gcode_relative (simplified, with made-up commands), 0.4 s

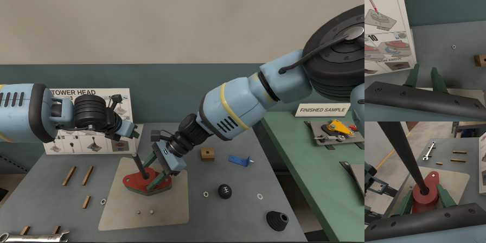R 360 108 910, -41 69 -60, 86 50 -1, 57. L 525 197 915, 40 -15 -90, -34 -94 1, 31. Base. Head 0 46. Camera 185 0 1335, 70 0 -72, 0 -100 0

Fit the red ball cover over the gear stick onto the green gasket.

T1 G91 G1 X0.0 Y-0.7 Z-8.5 A0.0 B0.0 C0.0 S45.7
